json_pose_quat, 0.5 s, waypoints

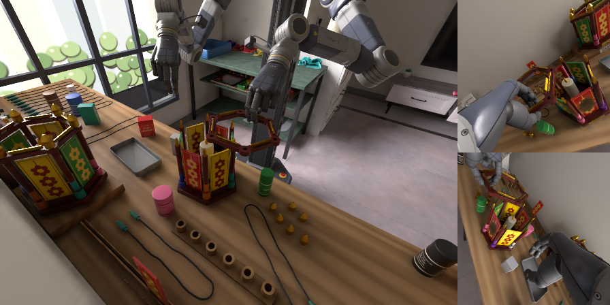R 540 -146 1030, 4 1 -100, 87 49 3, 33, tips 14 23 124, 24 71 126, 7 71 125, -10 40 66, -21 39 60. L 553 135 1015, 18 -1 -98, -98 3 -18, 11, tips 15 -35 124, 23 -60 125, 6 -61 125, -10 -43 56, -22 -41 51. Base. Camera 1040 300 1307, -69 -34 -64, -47 88 4
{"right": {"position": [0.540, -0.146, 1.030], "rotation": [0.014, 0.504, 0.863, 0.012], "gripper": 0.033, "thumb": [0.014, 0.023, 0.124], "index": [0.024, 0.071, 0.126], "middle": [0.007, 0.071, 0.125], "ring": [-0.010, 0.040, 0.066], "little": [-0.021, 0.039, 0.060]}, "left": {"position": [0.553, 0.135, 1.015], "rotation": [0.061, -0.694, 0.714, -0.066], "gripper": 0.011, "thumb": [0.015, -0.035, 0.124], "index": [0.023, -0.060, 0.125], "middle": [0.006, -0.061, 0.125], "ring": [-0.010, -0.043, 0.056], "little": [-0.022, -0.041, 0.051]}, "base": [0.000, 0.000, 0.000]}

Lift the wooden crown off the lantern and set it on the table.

{"right": {"position": [0.555, -0.025, 1.000], "rotation": [0.024, 0.646, 0.762, 0.026], "gripper": 0.034, "thumb": [0.015, 0.023, 0.124], "little": [-0.021, 0.039, 0.059]}, "left": {"position": [0.545, 0.255, 1.015], "rotation": [0.066, -0.705, 0.703, -0.067], "gripper": 0.000, "thumb": [0.018, -0.054, 0.117], "index": [0.021, -0.048, 0.121], "middle": [0.005, -0.052, 0.121], "ring": [-0.011, -0.043, 0.056], "little": [-0.021, -0.041, 0.051]}}
